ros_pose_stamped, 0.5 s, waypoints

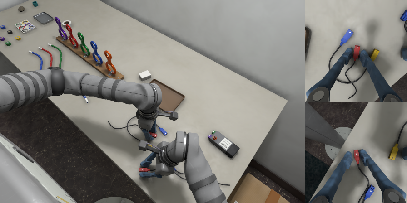R 313 -44 769, -27 40 -87, 83 56 0, 22. L 446 30 765, 2 -5 -100, -96 -28 0, 22. Camera 134 -207 1525, 48 35 -81, 60 -80 1
right_pose: {position: {x: 0.3128, y: -0.0439, z: 0.7691}, orientation: {x: -0.453, y: -0.855, z: -0.117, w: 0.222}}
right_gripper: {position: 0.0219}
left_pose: {position: {x: 0.4463, y: 0.0303, z: 0.7653}, orientation: {x: 0.799, y: -0.600, z: 0.022, w: 0.015}}
left_gripper: {position: 0.0220}

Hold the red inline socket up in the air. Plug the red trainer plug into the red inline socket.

right_pose: {position: {x: 0.3129, y: -0.0439, z: 0.7670}, orientation: {x: -0.453, y: -0.856, z: -0.118, w: 0.221}}
right_gripper: {position: 0.0118}
left_pose: {position: {x: 0.4463, y: 0.0302, z: 0.7630}, orientation: {x: 0.800, y: -0.600, z: 0.020, w: 0.015}}
left_gripper: {position: 0.0022}
